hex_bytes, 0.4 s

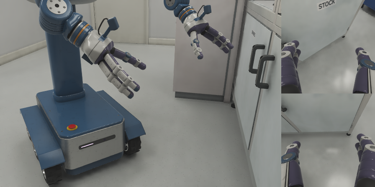R -12 211 586, 79 61 -9, -15 6 -99, 126, tips 0 -75 146, 12 74 147, -12 74 147. L 242 211 825, 48 63 -61, -79 1 -62, 126, tips 0 75 146, 12 -74 146, -12 -74 147. Camera 874, 0 40 92, 100 1 0

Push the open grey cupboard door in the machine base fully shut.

done
